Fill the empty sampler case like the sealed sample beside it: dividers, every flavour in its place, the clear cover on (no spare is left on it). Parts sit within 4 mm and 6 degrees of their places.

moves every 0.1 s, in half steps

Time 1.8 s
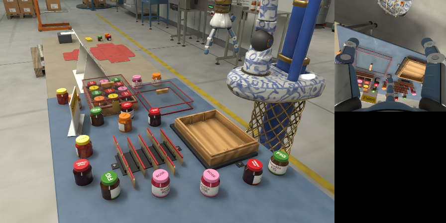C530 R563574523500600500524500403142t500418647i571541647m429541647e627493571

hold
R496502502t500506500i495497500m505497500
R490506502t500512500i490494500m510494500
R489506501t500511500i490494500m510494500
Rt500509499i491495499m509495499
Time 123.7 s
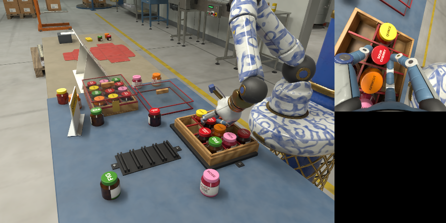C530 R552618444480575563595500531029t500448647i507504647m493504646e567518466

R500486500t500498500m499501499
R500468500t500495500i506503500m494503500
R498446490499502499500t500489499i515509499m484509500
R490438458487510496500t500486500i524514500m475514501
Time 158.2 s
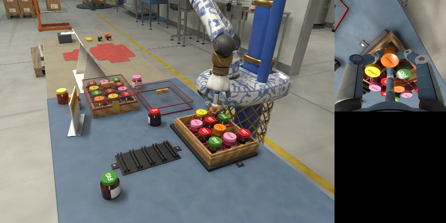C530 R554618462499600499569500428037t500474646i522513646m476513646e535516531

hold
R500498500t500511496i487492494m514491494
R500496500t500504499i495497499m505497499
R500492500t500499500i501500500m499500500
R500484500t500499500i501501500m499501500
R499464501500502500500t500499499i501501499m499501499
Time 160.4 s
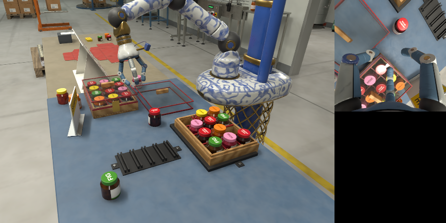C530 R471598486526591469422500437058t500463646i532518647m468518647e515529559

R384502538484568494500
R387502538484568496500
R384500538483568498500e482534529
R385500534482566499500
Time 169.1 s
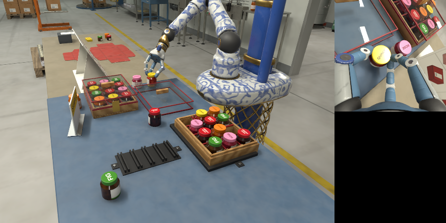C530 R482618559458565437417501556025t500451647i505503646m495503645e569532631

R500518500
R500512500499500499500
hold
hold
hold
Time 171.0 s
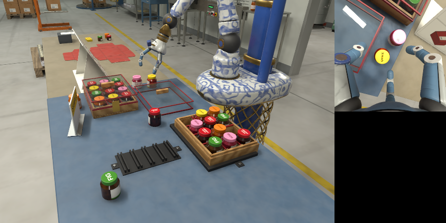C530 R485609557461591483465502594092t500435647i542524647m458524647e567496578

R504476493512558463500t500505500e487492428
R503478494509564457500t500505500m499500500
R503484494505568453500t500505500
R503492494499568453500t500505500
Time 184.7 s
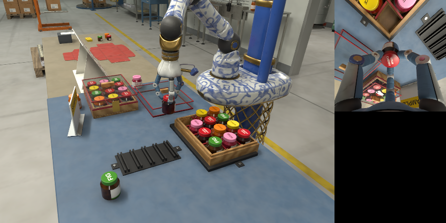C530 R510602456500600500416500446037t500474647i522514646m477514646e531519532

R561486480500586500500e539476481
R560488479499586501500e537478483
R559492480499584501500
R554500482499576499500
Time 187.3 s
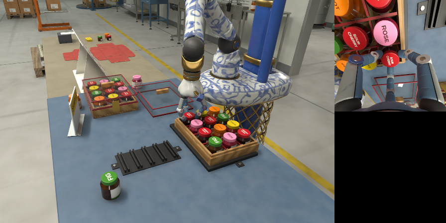C530 R527617450501600500404501527041t500472647i525514646m476515646e538518522

R492456517500480500500t500498500i501501500m498501500
R484462545500456500500t500495500i504502500m496502500
R473474568500430500500m497501500
R468482579500418500500e483480572
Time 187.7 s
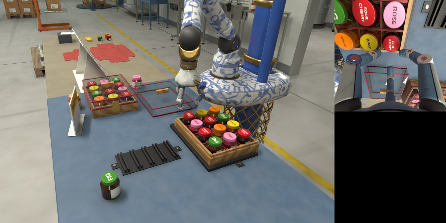C530 R524610458501600499400501496048t500468647i527516647m473516646e538513531

R467488581501414501500e482486573
R467492581503414500500m499500500
R468492582501414499500
R467492581501414499500
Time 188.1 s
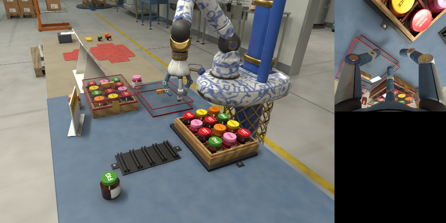C530 R517608476500600500422500438050t500467647i529516647m472516646e535510547

R467494581501414499500e489498574
R467496581501414499500e487504577
R467496581500414500500e489508577
R467498581500414500500e491512578
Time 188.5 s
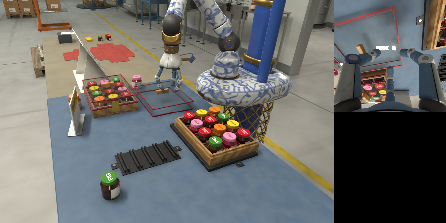C530 R509606493500600499474499403050t500467647i529516647m471516646e533510564

R468500579501414501500e489518577
R471502576503418500500
R473508568501428499500
R484524542500454500500
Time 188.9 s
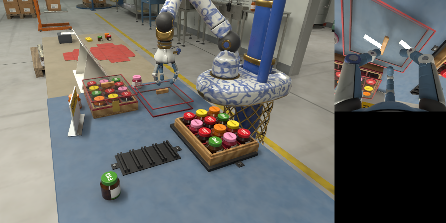C530 R503607509500600499533499406050t500467647i529516647m471516646e531515580

R494536516500482500500
R500530500
R500516500
R500506500
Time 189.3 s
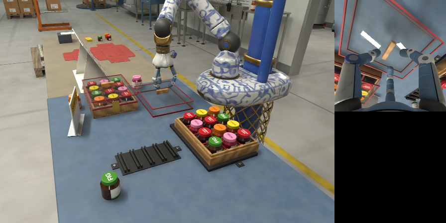C530 R502613511500600499540499409050t500467647i529516647m471516646e529517581

hold
hold
hold
R501514501t500504500i498499500m502499500
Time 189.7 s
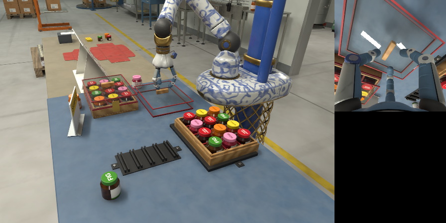C530 R502614511500600499540499408050t500467647i529516647m471516646e529517581

R503528503t500506500i496498500m504498500
R501532501t500506500
R501526501t500506499i496498500m504498500e486512498
R500518500t500504500i496498500m504498500e490510499
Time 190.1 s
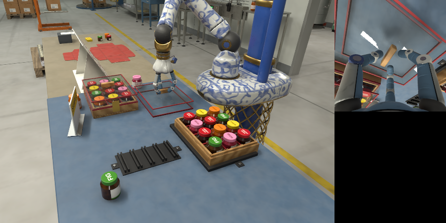C530 R502619511500600500540500408040t500473647i525514647m475514646e526519580

R500510500t500503500i496498500m504498500e496506499
Rt500502499i497498499m503499499e499502499
Rt500508497i491495496m509495496
Rt500502500i499499500m501499500
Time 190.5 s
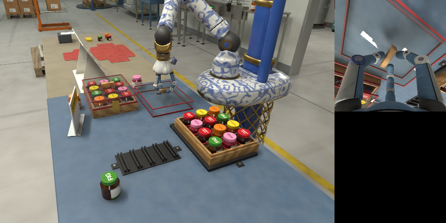C530 R502621511500600499540499408026t500479645i518511645m482511644e525520580

Rt500505499i494496498m506496498
Rt500496501i502501502m497501502
Ri498499502m501499502
Rt500496501i499500502m501500502
Ri497498501m503499501
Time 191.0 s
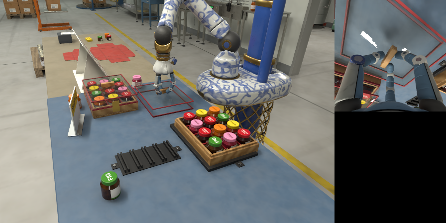C530 R502621511500600499540499408027t500476646i517510647m482510647e525520580

Ri495497500m504498500
Ri495497500m504497500
Ri495497500m504497500
Ri494497499m505497500
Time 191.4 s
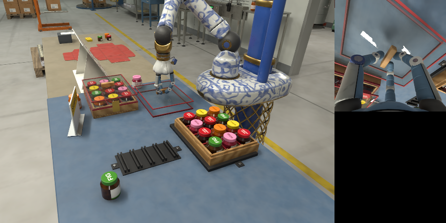C530 R502621511500600499540499408022t500476646i514508647m486508647e525520580

Ri494497499m505497500
Ri494496499m505497499
Rm505497500
Ri495497500m505497500
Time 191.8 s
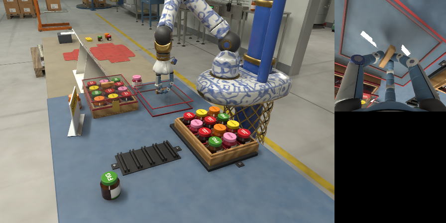C530 R502621511500600499540499408013t500476647i507505647m491505647e525520580

Ri496497500m505497500
Rt500504499i495497497m505497497
Rt500513495i485491489m515492489
Rt500520490i477487480m523487480
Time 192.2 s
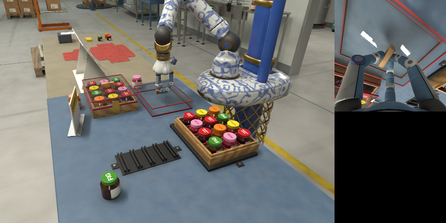C530 R502621512500600499540500408008t500477646i505503646m494503646e525520580

R500494500t500521490i475486479m525486479
R500468500t500521490i475486479
R503438497
R515414478e531470496
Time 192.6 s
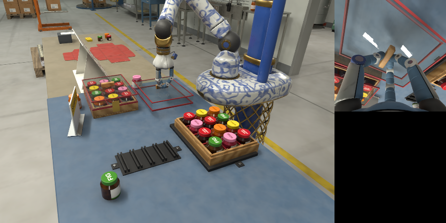C530 R502612511500600499540499408006t500478646i505503646m494503646e528517581

R526402456e527470482
R542416430e518474460
R555442410e506482437
R560468398e498490422
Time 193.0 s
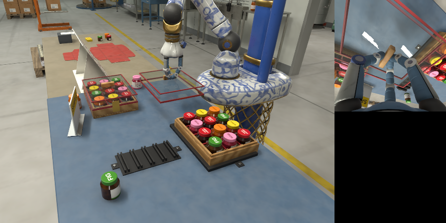C530 R512597495500600500540500408006t500478646i505503646m494503646e533512573

R563484395500500500500e492498414
R565494394e490504410
R567498394e492510408
R567498394e494516405
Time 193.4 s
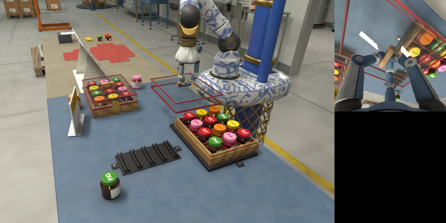C530 R527596472500600500540500408006t500478646i505503646m494503646e531512553

R565498394e500520402
R563500395e505526402
R566500395e512530400
R566504395e517534399
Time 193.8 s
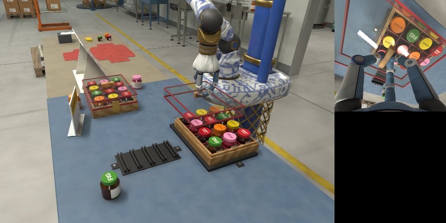C530 R541596450500600500540500408006t500478646i505503646m494503646e532518532

R561510401e521538403
R546522423499498501500e519536423
R530532449
R514534475
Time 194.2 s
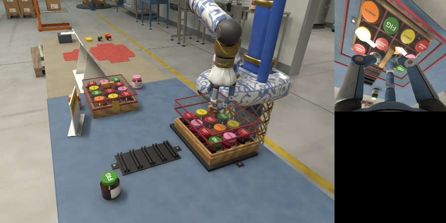C530 R550600436500600501541501409006t500478646i505503646m494503646e536526515

R504530493
R499522501
R497514503
R499508501
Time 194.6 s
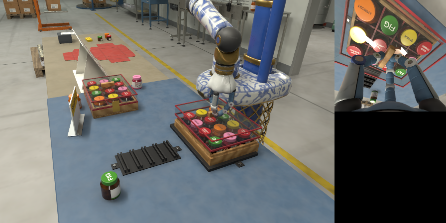C530 R550606435500600500541500409006t500478646i505503646m494503646e536527513

R500504500
R500502500
hold
hold
hold
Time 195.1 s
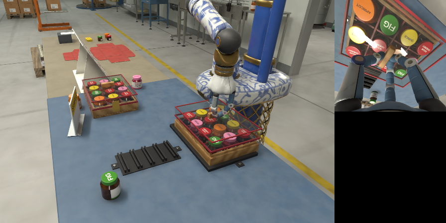C530 R550607434500600500541500409006t500478646i505503646m494503646e536528513

R501504499
R501510496501500501500
R501514496
R501514499
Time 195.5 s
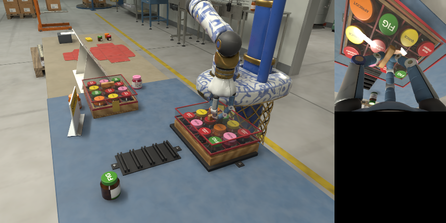C530 R550609434499600501541501409006t500478646i505503646m494503646e536529511

R501512501
R500506500
R500502500
hold
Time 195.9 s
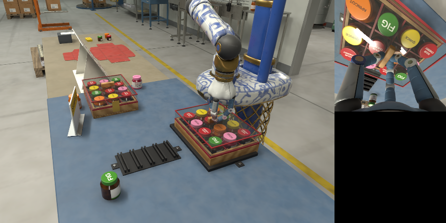C530 R550611434499600501541501409006t500478646i505503646m494503646e536530511

hold
Rt500516493i481489486m519489486
R500496500t500505498i493496496m507496496
R500492500t500499500i501500500m499500500
R500486500t500499500i501501500m499501500
R501470501t500499499i501501499m499501499
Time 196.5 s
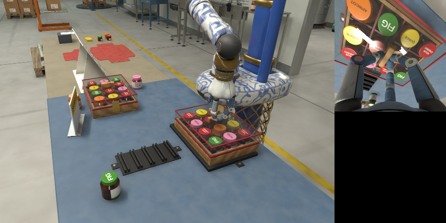C530 R550610434499600500541501409011t500476647i507504647m493504647e536529511

R501452501t500499499i501501499m499501499
R499432501t500495500i506503500m494503500e508484510
R500420500501500499500t500489501i516509501m484509501
R500416500t500484501i521512501m480512501
